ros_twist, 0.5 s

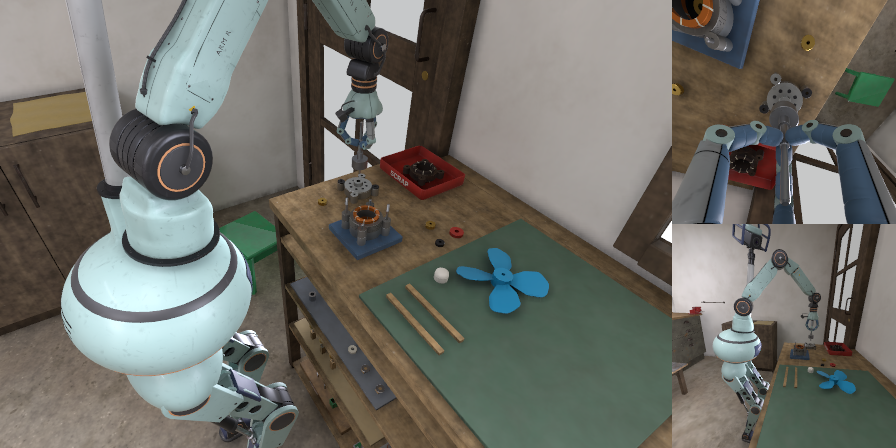R 463 132 145, 0 0 -100, 14 99 0, 5, tips 0 -10 132, 10 5 132, -9 5 132. Base. Camera -101 -642 666, 42 65 -63, 85 -53 1

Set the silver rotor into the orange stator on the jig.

twist: {linear: {x: -0.094, y: -0.166, z: 0.109}, angular: {x: -0.01, y: -0.01, z: 0.40}}
gripper: {position: 0.000}
thumb: {thumb_x: 0.000, thumb_y: 0.004, thumb_z: -0.004}
index: {index_x: -0.006, index_y: -0.004, index_z: -0.006}
middle: {middle_x: 0.007, middle_y: -0.005, middle_z: -0.009}
cmd_vel: {linear: {x: 0.000, y: 0.000}, angular: {z: 0.000}}
